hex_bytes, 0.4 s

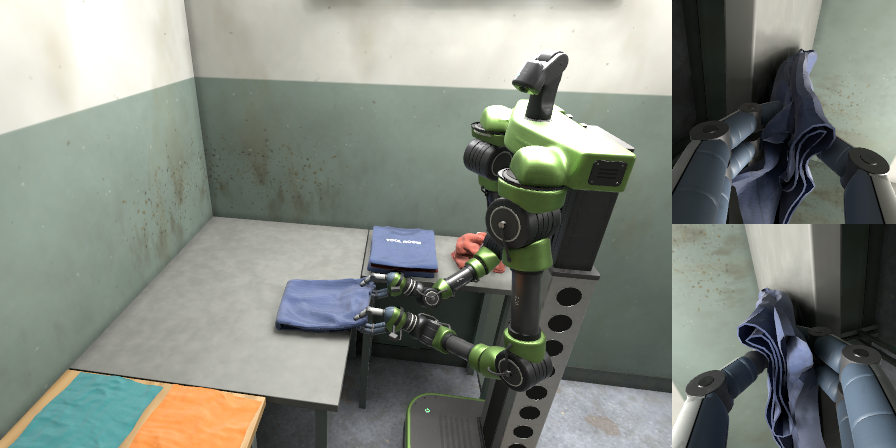R 120 901 1248, -96 24 15, 22 97 -10, 3, tips 0 -10 146, 12 10 147, -12 9 147. L 91 900 1053, -96 23 15, -24 -97 -2, 5, tips 0 14 146, 12 -8 147, -12 -9 146. Base. Camera 1760, 1 46 89, 100 -2 0

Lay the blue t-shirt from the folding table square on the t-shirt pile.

7F26DE7ED68C81580AFFF8008008008008008008008008007F29237EF9898207D7FFF800800800800800800800800800800800800
